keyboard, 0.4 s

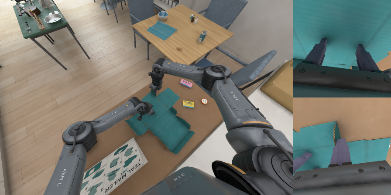R 71 737 403, -1 100 0, 74 0 68, 0. L 33 789 251, 28 93 25, -67 0 74, 70. Base. Camera 808, 0 91 42, 100 0 0

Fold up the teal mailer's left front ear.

R> a17 f6 s17
